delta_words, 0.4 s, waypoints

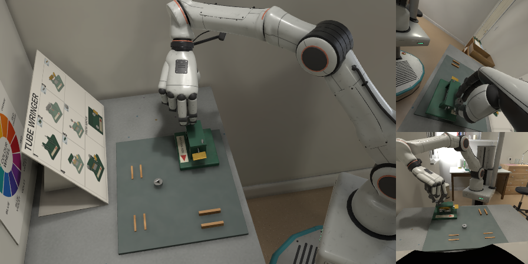R -45 808 856, -2 100 -2, -6 -2 -100, 16, tips 22 47 177, 34 85 178, 9 85 178, -14 61 80, -31 59 72. Base. Camera 934, -1 72 70, 100 2 0

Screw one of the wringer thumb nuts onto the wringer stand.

R down 7 tipaway 0 close 15t500514496i499494498m500492497r500500500l500500500
